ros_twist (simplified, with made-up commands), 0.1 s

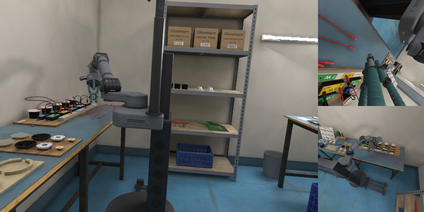R 394 -228 897, -23 60 -76, -95 4 32, 24. Base. Camera -139 1271 1124, 5 -99 -16, -100 -6 6

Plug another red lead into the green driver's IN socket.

twist: {linear: {x: -0.029, y: -0.027, z: -0.085}, angular: {x: 0.66, y: 0.19, z: -0.69}}
gripper: {position: 0.024}
cmd_vel: {linear: {x: 0.000, y: 0.000}, angular: {z: 0.00}}
